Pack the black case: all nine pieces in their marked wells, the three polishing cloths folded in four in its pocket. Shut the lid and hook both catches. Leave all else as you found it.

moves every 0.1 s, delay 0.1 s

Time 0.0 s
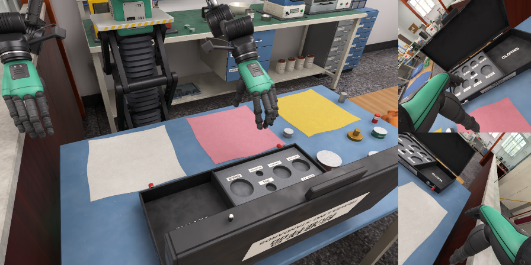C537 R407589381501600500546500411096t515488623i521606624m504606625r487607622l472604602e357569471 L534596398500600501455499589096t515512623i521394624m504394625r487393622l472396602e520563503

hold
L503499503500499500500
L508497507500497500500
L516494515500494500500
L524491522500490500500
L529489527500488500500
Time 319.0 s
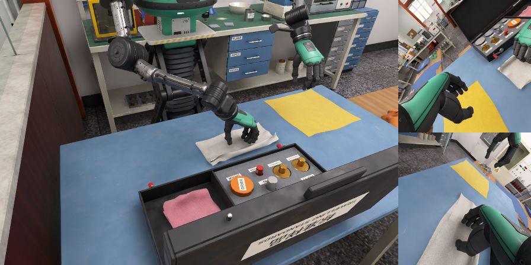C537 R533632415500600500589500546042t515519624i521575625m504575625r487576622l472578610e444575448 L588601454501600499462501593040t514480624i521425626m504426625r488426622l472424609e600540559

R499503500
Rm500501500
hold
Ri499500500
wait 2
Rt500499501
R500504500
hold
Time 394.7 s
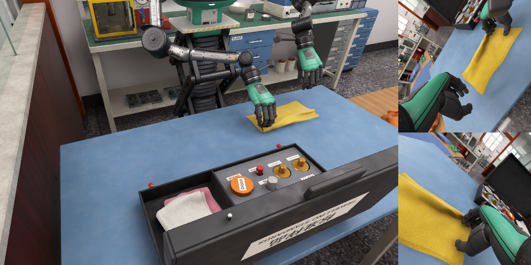C537 R560632442505599491545489411044t516517624i521576626m504575626r487576622l473578610e462578488 L605618486515598514486488598025t515473624i521433626m504434625r487433622l472432609e624559582

R502501498501500501500t500493500i500502500m500502500r500502500l500502500
R501501498501500501500t500491500i500505500m500505500r500505500l500505500
R501501497501500501500t500494500i500503500m500503500r500503500l500502500
R501502497501500500500t500492500i500506500m500506500r500506500l500503500
R501501497501500500500t500495500i500503500m500503500r500503500l500503500
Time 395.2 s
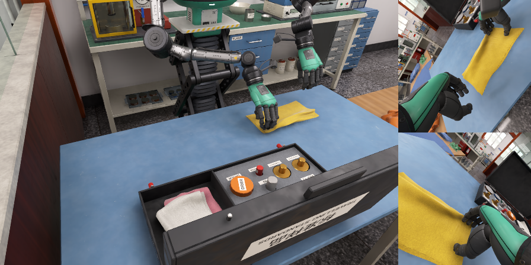C537 R560632441503600493545492411057t516509624i521580626m504581626r487581622l473583609e464578487 L605618486515598514486488598025t515473624i521433626m504434625r487433622l472432609e624559582

R501501498501500501500t500493500i500505500m500505500r500505500l500506500
R501501498501500501500l500504500
R501501497501500501500t500493500i499505500m500505500r500505500l501502500
R501501497501500500500l500502499
R502501497t499495500i500505500m500505500r500505500l500504499
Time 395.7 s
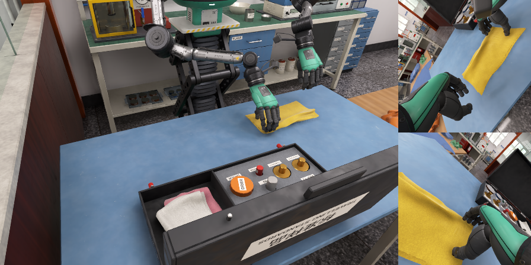C537 R561632440502600496546495411070t516501624i521587626m504587626r487587622l473589609e466577486 L605618486515598514486488598025t515473624i521433626m504434625r487433622l472432609e624559582

hold
R501500499500500500500t500499500
R500501499m500499500r500499500l500499500
Rt500508501i500497500m500498500r500494500l500495501
Rt500504501i500500499m500500499r501500500l500501500
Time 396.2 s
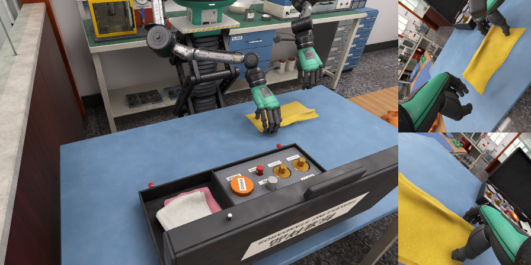C537 R562632439502600497546496411079t515497624i521591626m504591626r487591622l473592608e467577486 L605618486515598514486488598025t515473624i521433626m504434625r487433622l472432609e624559582

Rt500507501i500499500m500499500r500498500l500499501
Rt500503500i500502500m500501500r500503500l501501500
Rm500501500l500501500
Rt501503500 L502497500
R500500500r500502500l500502499 L503494500
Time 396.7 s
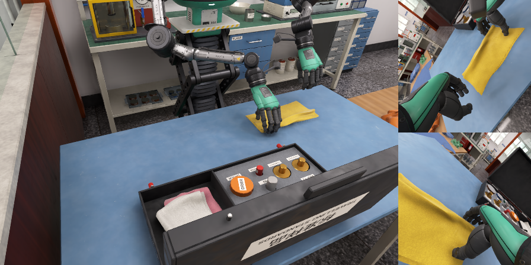C537 R562632439502600497546496411076t514501624i521591626m504591625r487591622l473592608e467577486 L605618486515598514486488598025t515473624i521433626m504434625r487433622l472432609e624558582

R499499500t501503500 L507489501499499501500
R500498500 L509485502498498502500
R500497499 L512483503496497504500
R501496500t500499500m500501500 L513483503495496505500
R500495500 L514484503495495506500
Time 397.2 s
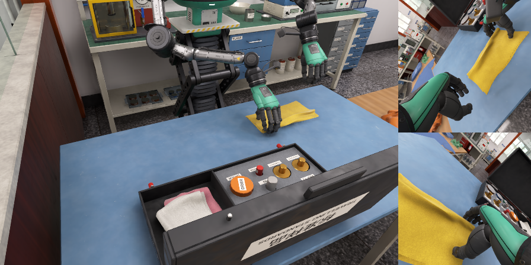C537 R562632439502600497546496411073t515504624i521591626m504591625r487592622l473590609e467577486 L609612486512599511484491598025t515473624i521433626m504434625r487433622l472432609e626554585

R500494500 L515485503494494506500
R500493500t500499500 L516485503494494505500
R501493500t500499500i500501500l499504499 L516487503495495504500
R501492500 L517488503497497503500
R501491501 L517490503498498503500
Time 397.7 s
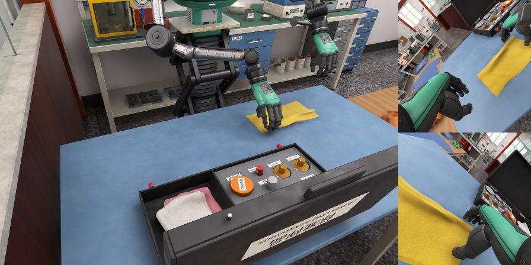C537 R562629439502600496546496411075t515502624i521592626m504592625r487592622l473591609e466576485 L616604487502600502475499597025t515473624i521433626m504434625r487433622l472432609e629545592

R501491501500498500500 L513492502
R501492501500496500500 L508495501
R501491501500494500500 L504498500
R502491501500492500500
R502492502500491500500
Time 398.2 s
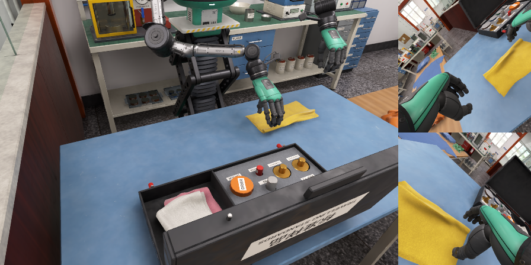C537 R562624439502600496550496414075t515502624i521592626m504592625r487592622l472594607e465575484 L622601488500600500473500596025t515473624i521433626m504434625r487433622l472432609e630540594

R502492503500490500500t500499500
R503492503500489500500
R503492503500488500500
R503493503501488501500
R504494504501487500500i500501500m500501500r500501499l500501500
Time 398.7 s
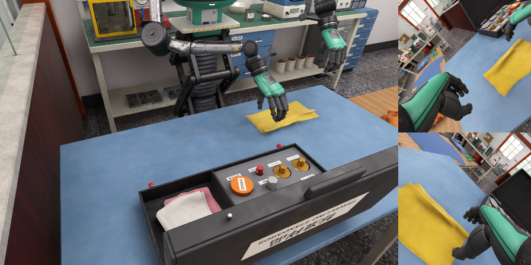C537 R564620440503600496565495424076t515501624i521592626m504592625r487592622l472594607e463573482 L622601488500600500473500596025t515473624i521433626m504434625r487433622l472432609e630540594

R505495505500486500500
R505495505500486500500r500501500
R505495505500486500500
R505496505500485500500
R506496506500485500500e500491492
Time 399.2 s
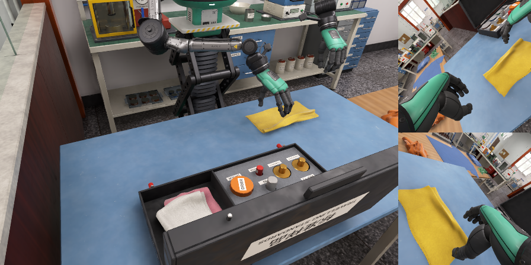C537 R566618443503600497582496443077t515501624i521593626m504593625r487594622l473594608e462570479 L622601488500600500473500596025t515473624i521433626m504434625r487433622l472432609e630540594

R506497506501485500500
R506498506501485500500
R505499506500484500500t500499500
R506498506500484500500
R506499506500484500500
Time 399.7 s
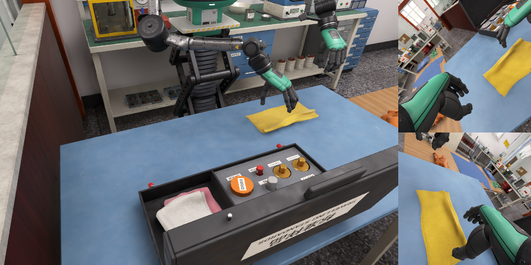C537 R569616446503600498594496467077t515501624i521593626m504593625r487594622l473594608e463566476 L622601488500600500473500596025t515473624i521433626m504434625r487433622l472432609e630540594

R506499506500485500500
R506499506500485500500i500501500m500501500r500501500
R506500506501485501500
R506500506501485501500
R507501506500485500500
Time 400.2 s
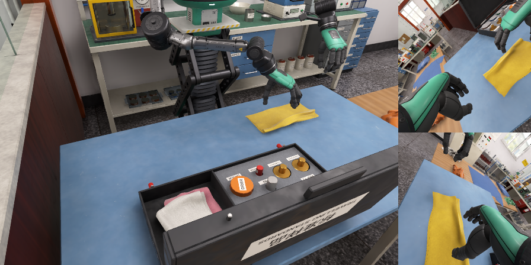C537 R572616449503600499600497495079t515500624i521594626m504593625r487594622l473594608e467564474 L622601488500600500473500596025t515473624i521433626m504434625r487433622l472432609e630540594

R506501506500486500500l500502499
R506502506500486500500
R506502505500487500500
R505504506500488500500
R505504505500488500500t500499500
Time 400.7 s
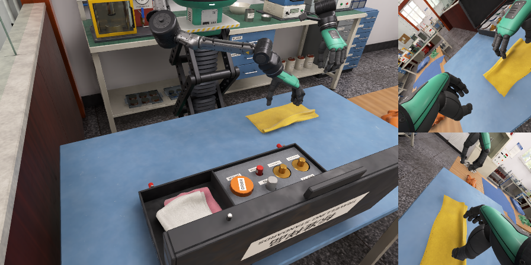C537 R576617452503600500597497522079t515500624i521594626m504594625r487594622l473593608e474562474 L622601488500600500473500596025t515473624i521433626m504434625r487433622l472432609e630540594

R505505505500489500500
R505505504500490500500
R504506504500491500500
R503506503500492500500
R502506502500494500500
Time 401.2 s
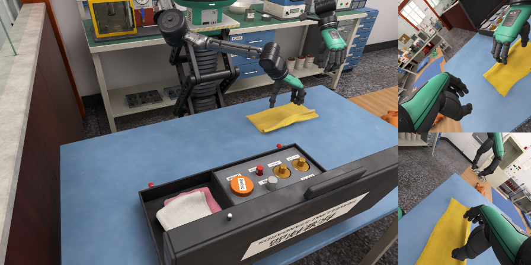C537 R578620455503600501592497539080t515499624i521594626m504594625r487594622l473593608e480562475 L622601488500600500473500596025t515473624i521433626m504434625r487433622l472432609e630540594

R502506502500496500500
R502506501
R502505501
R501504501
R500504501
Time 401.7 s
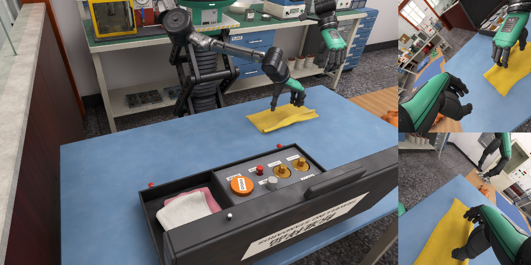C537 R580623455503600501589497545080t515499624i521594626m504594625r487594622l473593608e484562477 L622601488500600500473500596025t515473624i521433626m504434625r487433622l472432609e630540594

R500503501
R500502500
R500501500
R500501500
hold
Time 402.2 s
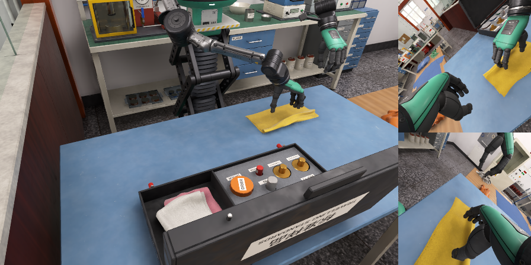C537 R580625456503600501590497544080t515499624i521594626m504594625r487594622l473593608e484562477 L622601488500600500473500596025t515473624i521433626m504434625r487433622l472432609e630540594

hold
hold
R501502501
R501504501
R502507501500500501500
R502509501
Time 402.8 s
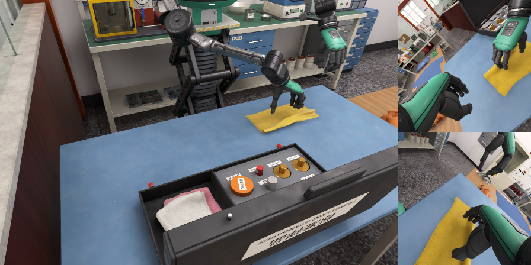C537 R580626456503600501590497544080t515499624i521594626m504594625r487594622l473593608e485563478 L622601488500600500473500596025t515473624i521433626m504434625r487433622l472432609e630540594

R502509502
R501510501500499500500
R501508501
R500506500
hold
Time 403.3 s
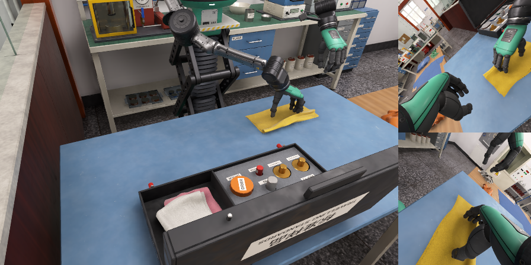C537 R581631456502600501589498545080t515499624i521594626m504594625r487594622l473593608e488563480 L622601488500600500473500596025t515473624i521433626m504434625r487433622l472432609e630540594

R500501500
hold
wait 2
R500502500
R500503500
R500504501
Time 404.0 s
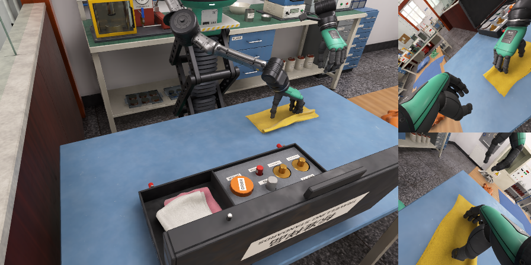C537 R581632456502600501589498545080t515499624i521594626m504594625r487594622l473593608e489563480 L622601488500600500473500596025t515473624i521433626m504434625r487433622l472432609e630540594

R500504500
R499505500m500501500
R499506500
R498505500t500502501
hold
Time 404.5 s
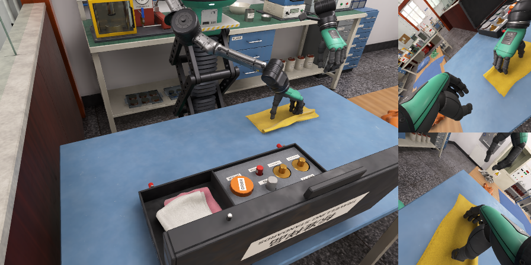C537 R581632456502600501589498545081t515497624i521594626m504593625r487594622l473593608e490563481 L622601488500600500473500596025t515473624i521433626m504434625r487433622l472432609e630540594

hold
Rt501503500
Rt500501500m500500501r500499500l499501500
Rt500505500i500498500m500498500r500494500l499497501
Rt500509501i500495500m500496500
Rt500507501i500496500m500497500r500495500l500497501
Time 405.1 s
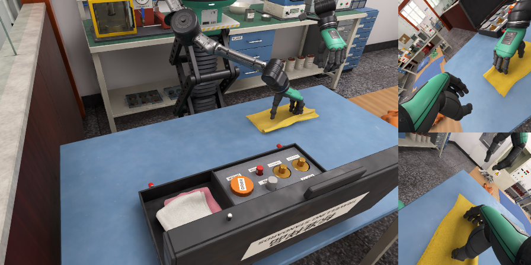C537 R581632456502600500589498545080t515498624i521593626m504593625r487591622l472592608e490563481 L622601488500600500473500596025t515473624i521433626m504434625r487433622l472432609e630540594

R499504500t500506501m500497500r500497500l500498501
Rt500505500r500497500
Rt500503500i499500500l500498500
Rt500502500
R499505500500500501500t501504501i500499500m500498501r500499500l500499500
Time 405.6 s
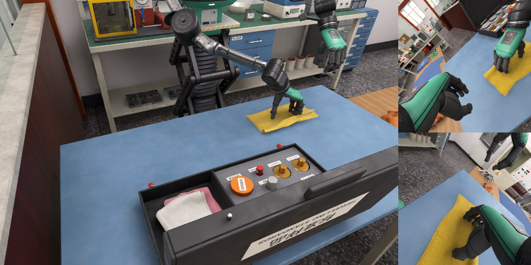C537 R581632456502600500589498545076t515500624i521590625m504591625r487586622l472588609e490563481 L622601488500600500473500596025t515473624i521433626m504434625r487433622l472432609e630540594

hold
R498504500t501506500i500498500
Rt500511500i500496500m500497500
R498505500t501519500i500492500m500494500
Rt501529497i500485499m500490499r500497500l500498500
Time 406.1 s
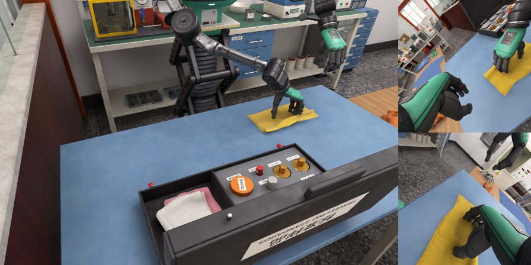C537 R581632456501600500589499545069t515505624i521587625m504589625r487586622l472587609e490563481 L622601488500600500473500596025t515473624i521433626m504434625r487433622l472432609e630540594

Rt502525497m500490499r500495500l500495500
R499505500t501516497i500490499m500490499r500491500l500492500
Ri500493499m500492500r500491500l500493500
R498504499500500501500t500496501i500498500m500497501r500496500l500496500
Rt499490502i500502501m500501501l500500499 L500499500
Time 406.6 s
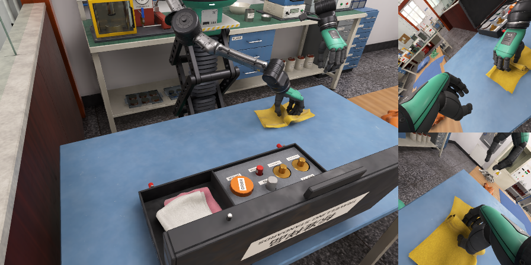C537 R582633456501600500589499545029t516530622i521573624m504575624r487576622l472579610e490563481 L622601488500600500473500596025t515473624i521433626m504434625r487433622l472432609e630540594

Rt499483502i500509501m500507501r500507500l500506500
Rt499489502i500505501m500503501r500502500l500502500
Rt500487501i500508501m500505501r500504500l500503500
R498504500500500502500t500492501i500503501m500502501r500499500l500499500
hold
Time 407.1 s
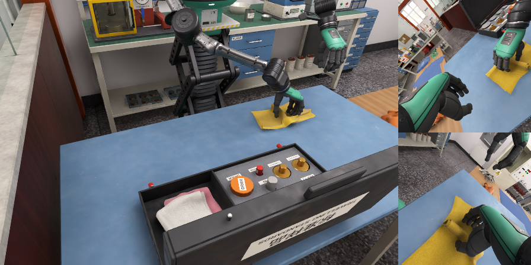C537 R581632456501600500589499545048t515515624i521579625m504579625r487580622l472582609e490563481 L622601488500600500473500596025t515473624i521433626m504434625r487433622l472432609e630540594

R499505500t500501500i500499500m500499501r500497500l500498500
Rt500509499i500497499m500499500r500494500l500494500
Rt501519498i500492499m500497500
Rt502527495i500488498m500494499
Rt502521496i500489499r500497500l500497500
